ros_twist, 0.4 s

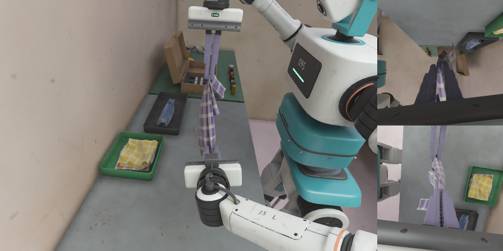R 406 45 392, -1 9 -100, 100 0 -1, 3. L 375 142 191, 0 -94 -34, 98 6 -17, 15. Base. Camera 408 623 624, 7 -81 -58, -99 -12 4

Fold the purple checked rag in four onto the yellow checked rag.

right_twist: {linear: {x: 0.000, y: 0.000, z: 0.000}, angular: {x: 0.00, y: 0.00, z: 0.00}}
right_gripper: {position: 0.006}
left_twist: {linear: {x: 0.000, y: 0.000, z: 0.000}, angular: {x: 0.00, y: 0.00, z: 0.00}}
left_gripper: {position: 0.015}
cmd_vel: {linear: {x: 0.000, y: 0.000}, angular: {z: 0.000}}
